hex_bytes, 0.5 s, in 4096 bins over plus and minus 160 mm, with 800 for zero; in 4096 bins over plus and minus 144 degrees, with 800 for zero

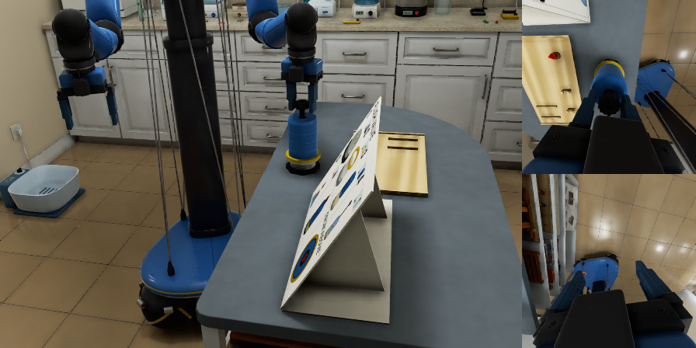R -426 455 1162, 0 100 0, -99 0 -14, 94. L 83 488 1283, 0 100 0, -90 0 43, 46. Base. Camera 669, -2 47 88, 100 5 0

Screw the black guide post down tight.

8008008008008008000007FC8007FC80080147F841800800800
